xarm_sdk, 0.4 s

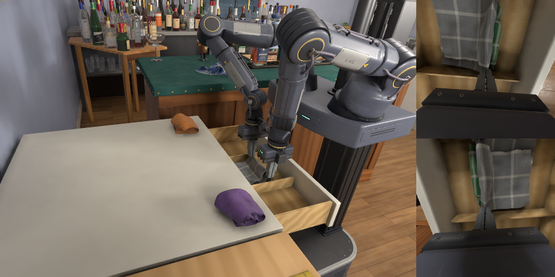R 280 -81 722, 1 10 -99, 100 -6 0, 2. L 289 62 721, 0 -5 -100, -100 6 0, 2. Base. Camera 837 680 1301, -37 -79 -49, -91 41 4
right.set_servo_cartesian([279.7, -80.6, 721.8, 179.9, -6.0, 86.3])
right.set_gripper_position(16)
left.set_servo_cartesian([288.9, 61.7, 721.3, -179.9, -3.1, -93.7])
left.set_gripper_position(14)
base.move(0.0, 0.0, 0.0)

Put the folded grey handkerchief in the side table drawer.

right.set_servo_cartesian([263.2, -80.0, 705.0, 180.0, -5.9, 86.3])
right.set_gripper_position(0)
left.set_servo_cartesian([272.1, 63.2, 704.8, -179.9, -3.2, -93.7])
left.set_gripper_position(0)
base.move(-0.2, 0.0, 0.0)
